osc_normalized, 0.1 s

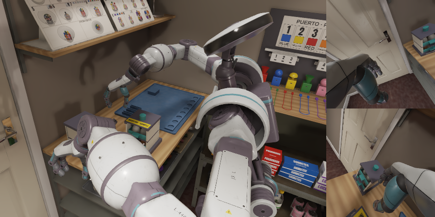R 641 -105 276, 0 1 -100, 97 26 0, 60, tips 22 18 153, 33 98 155, 9 98 154. L 546 416 304, 1 0 -100, -100 0 -1, 60, tips 21 -18 153, 30 -98 155, 6 -98 155. Base. Camera 110 916 931, 22 -83 -51, -96 -29 5

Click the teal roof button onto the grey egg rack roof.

done
